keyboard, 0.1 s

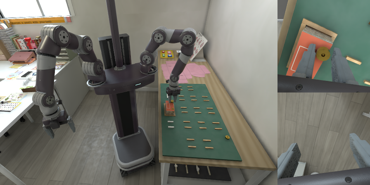R -426 587 477, 0 100 0, 94 0 33, 94. L 227 744 879, 1 100 1, 99 -1 15, 32. Base. Camera 1621, -3 59 80, 100 5 0

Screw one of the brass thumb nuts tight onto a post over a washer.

L> q12
